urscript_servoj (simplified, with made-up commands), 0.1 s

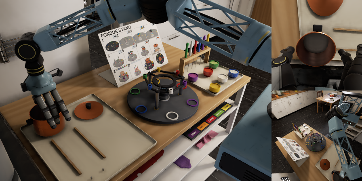R joints 4 75 57 66 -60 68 -125, 847 322 104, -1 1 -100, -100 7 1, 150, tips 0 -88 176, 30 125 157, 0 86 178, -30 122 159. Torso joints 643. Camera 71 637 727, 55 -61 -57, -74 -67 0
servoj([0.0695, 1.3047, 0.9956, 1.1459, -1.0408, 1.1935, -2.1783])
rq_move(4)
set_thumb([0.000, -0.088, 0.176])
set_index([0.030, 0.125, 0.157])
set_middle([0.000, 0.086, 0.178])
set_ring([-0.030, 0.122, 0.159])
set_torso([0.643])

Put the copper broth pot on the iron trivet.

servoj([0.0675, 1.3124, 0.9885, 1.1465, -1.0444, 1.1827, -2.1769])
rq_move(5)
set_thumb([0.000, -0.087, 0.176])
set_index([0.030, 0.124, 0.157])
set_middle([0.000, 0.085, 0.178])
set_ring([-0.030, 0.126, 0.156])
